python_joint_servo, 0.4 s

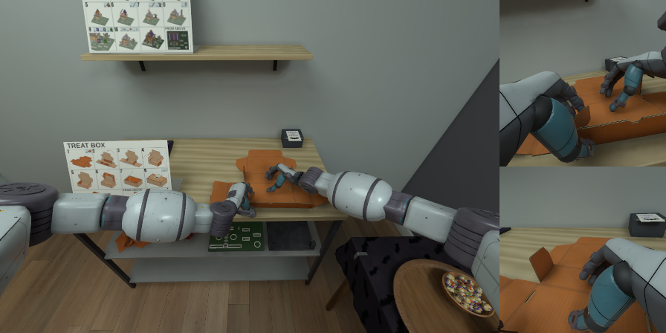R joints 66 42 -81 82 46 -17 70, 804 -105 28, 11 60 -79, 99 -2 13, 60, tips 21 17 153, 30 98 155, 6 98 155. L joints 77 38 -107 108 -9 -56 128, 675 -9 50, 36 -41 -84, -93 -12 -34, 42, tips 21 -25 154, 30 -94 155, 6 -82 155. Torso joints 557. Base. Camera 127 -1 707, 76 -1 -65, -1 -100 0
right.servo_j([1.146, 0.731, -1.421, 1.426, 0.803, -0.305, 1.228])
right.gripper.move(0.060)
right.move_thumb(0.021, 0.017, 0.153)
right.move_index(0.030, 0.098, 0.155)
right.move_middle(0.006, 0.098, 0.155)
left.servo_j([1.349, 0.656, -1.869, 1.886, -0.157, -0.979, 2.231])
left.gripper.move(0.042)
left.move_thumb(0.021, -0.025, 0.154)
left.move_index(0.030, -0.094, 0.155)
left.move_middle(0.006, -0.082, 0.155)
torso.move(0.557)
base.move(0.000, 0.000, 0.000)

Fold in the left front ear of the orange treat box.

right.servo_j([1.125, 0.725, -1.402, 1.420, 0.765, -0.301, 1.236])
right.gripper.move(0.065)
right.move_thumb(0.014, 0.013, 0.153)
right.move_middle(0.006, 0.097, 0.155)
left.servo_j([1.343, 0.648, -1.865, 1.889, -0.159, -0.991, 2.227])
left.gripper.move(0.039)
left.move_index(0.030, -0.092, 0.155)
left.move_middle(0.006, -0.074, 0.155)
